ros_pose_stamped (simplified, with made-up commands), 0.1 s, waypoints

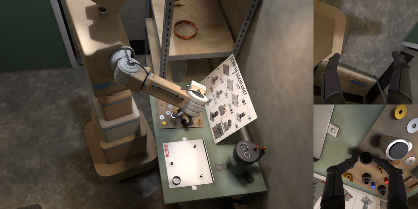R 321 -318 831, 0 0 -100, -27 96 0, 39, tips 0 -28 146, 0 27 146. L -72 402 619, -13 10 -99, -33 93 14, 126, tips 0 75 146, 0 -74 147. Base. Camera -159 -961 2181, 23 49 -84, 93 -37 4
right_pose: {position: {x: 0.3215, y: -0.3182, z: 0.8309}, orientation: {x: -0.139, y: 0.990, z: -0.002, w: 0.000}}
right_gripper: {position: 0.0387}
right_thumb: {thumb_x: 0.0000, thumb_y: -0.0279, thumb_z: 0.1463}
right_index: {index_x: 0.0000, index_y: 0.0275, index_z: 0.1463}
left_pose: {position: {x: -0.0721, y: 0.4020, z: 0.6191}, orientation: {x: 0.170, y: -0.982, z: -0.061, w: 0.057}}
left_gripper: {position: 0.1261}
left_thumb: {thumb_x: 0.0000, thumb_y: 0.0745, thumb_z: 0.1460}
left_index: {index_x: 0.0000, index_y: -0.0740, index_z: 0.1466}
base: {forward: 0.0000, left: 0.0000, turn_left: 0.000}

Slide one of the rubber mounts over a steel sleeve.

right_pose: {position: {x: 0.3215, y: -0.3179, z: 0.8265}, orientation: {x: -0.135, y: 0.991, z: 0.000, w: 0.002}}
right_gripper: {position: 0.0395}
right_thumb: {thumb_x: 0.0000, thumb_y: -0.0287, thumb_z: 0.1455}
right_index: {index_x: 0.0000, index_y: 0.0285, index_z: 0.1459}
left_pose: {position: {x: -0.0723, y: 0.4020, z: 0.6191}, orientation: {x: 0.170, y: -0.982, z: -0.061, w: 0.057}}
base: {forward: 0.0002, left: 0.0000, turn_left: 0.000}
